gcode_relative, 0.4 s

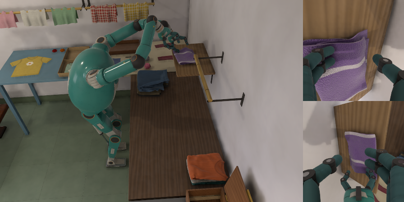R 596 -55 1289, 65 0 -76, -76 -1 -65, 40, tips 0 -29 145, 12 28 146, -12 28 147. L 675 94 1173, 61 -1 -79, 79 0 61, 69, tips 0 44 145, 12 -42 147, -12 -42 147. Base. Camera 376 -1605 2170, 2 74 -67, 100 -6 -5

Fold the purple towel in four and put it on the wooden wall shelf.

T1 G91 G1 X0.0 Y0.0 Z0.0 A0.0 B0.0 C0.0 S40.5
T2 G91 G1 X-7.9 Y-1.4 Z0.1 A0.0 B0.0 C0.0 S74.5
T2 M100 (middle) 0.0 -1.5 -1.3
